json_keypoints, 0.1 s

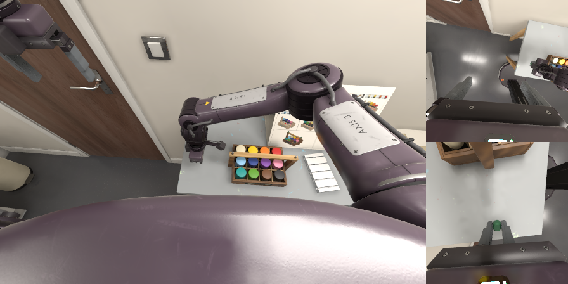R 396 58 69, 0 0 -100, -99 12 0, 19. L 421 335 472, 0 0 -100, 0 -100 0, 110. Base. Head 0 62. Camera 120 4 728, 47 0 -88, 0 -100 0
{"right": {"points": [395.3, 58.2, 188.6, 414.8, 55.9, 68.6, 376.2, 60.6, 68.6]}, "left": {"points": [421.0, 334.8, 592.1, 420.8, 269.6, 472.2, 420.8, 399.6, 472.0]}, "base": [0.0, 0.0, 0.000], "head": [0.000, 1.083]}

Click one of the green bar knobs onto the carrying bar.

{"right": {"points": [392.3, 25.6, 223.3, 402.4, 24.4, 103.3, 382.5, 26.6, 103.3]}, "left": {"points": [421.1, 334.0, 592.2, 420.8, 268.9, 472.3, 420.8, 398.9, 472.2]}, "base": [-0.1, -0.1, 0.000], "head": [0.002, 1.081]}
